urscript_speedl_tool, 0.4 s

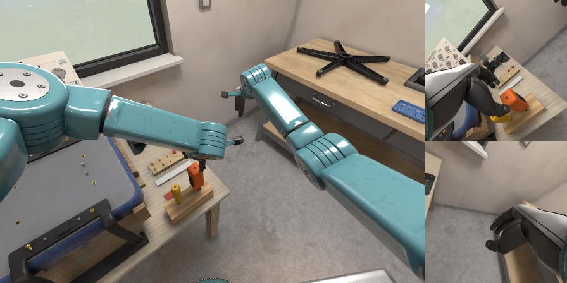R 107 466 578, 0 100 -1, 3 1 100, 26, tips 15 26 124, 24 67 126, 6 67 125. L -57 478 343, 0 100 0, 60 0 -80, 55, tips 15 -12 125, 24 -82 126, 7 -82 125. Base. Camera 745, 0 75 67, 100 0 0

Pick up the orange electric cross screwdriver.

speedl(in_tool([0.000, 0.000, 0.000, 0.00, 0.00, 0.00]), a=5) # right
rq_move(188) # right
set_thumb([0.000, 0.000, 0.000]) # right
set_index([0.000, 0.000, 0.000]) # right
set_middle([0.000, 0.000, 0.000]) # right
speedl(in_tool([0.000, 0.000, 0.020, 0.00, 0.00, 0.00]), a=5) # left
rq_move(108) # left
set_thumb([0.000, 0.000, 0.000]) # left
set_index([0.000, 0.000, 0.000]) # left
set_middle([0.000, 0.000, 0.000]) # left
set_base([0.000, 0.000, 0.000])
